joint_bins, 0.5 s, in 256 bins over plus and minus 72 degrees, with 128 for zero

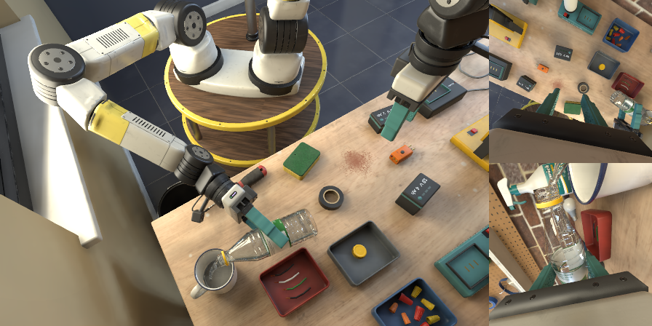R joints 19 68 56 113 -31 -29 51, 633 261 112, 46 87 -17, -13 -12 -98, 59. L joints 20 2 -15 98 -7 75 25, 412 441 279, 0 0 -100, 86 -52 0, 50. Camera 811 303 745, -47 -22 -85, -26 96 -11

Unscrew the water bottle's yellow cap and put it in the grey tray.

129 129 129 128 127 128 129 113 128 128 128 128 128 128 128 117
